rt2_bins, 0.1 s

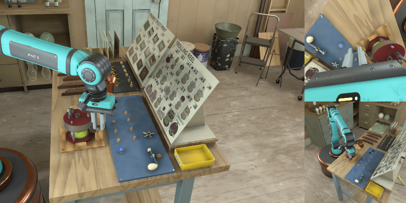R 456 -533 122, 1 0 -100, -69 72 -1, 16. Camera 113 -1252 742, 53 65 -54, 80 -60 6

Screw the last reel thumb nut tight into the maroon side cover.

0 120 139 131 127 128 164 255
